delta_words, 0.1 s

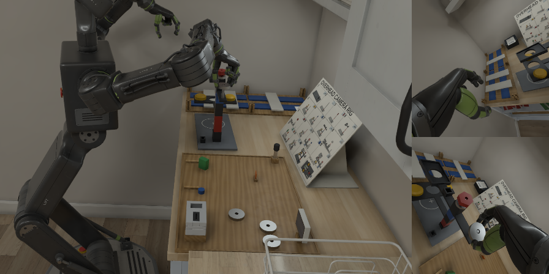R 92 494 1382, 0 100 -4, 83 2 56, 42, tips 15 19 124, 24 76 125, 6 75 125, -10 43 56, -22 42 51. L -146 420 1789, 16 99 7, -92 17 -35, 60, tips 15 -10 124, 24 -84 126, 6 -85 126, -10 -40 66, -21 -39 59. Base. Camera 1667, 3 46 89, 100 -5 0

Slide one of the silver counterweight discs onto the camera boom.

R down 5 close 15t502522495i498488497m500490497r500500500l500500500 L right 0 close 1t500500500i500500500m500499500r500500500l500500499 B500500500
